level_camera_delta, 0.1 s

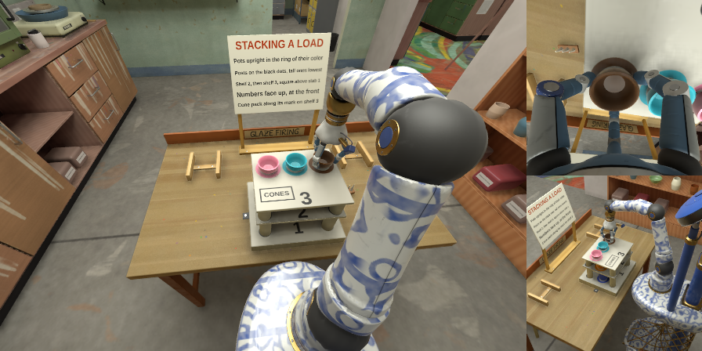R 202 479 498, 0 100 1, -98 0 20, 61, tips 0 -38 146, 34 19 146, -33 19 146. Base. Head -6 49. Camera 738, 0 75 66, 100 0 0

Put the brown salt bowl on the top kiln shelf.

R499504500500500500486t500510498i485492496m515492496 B500500500
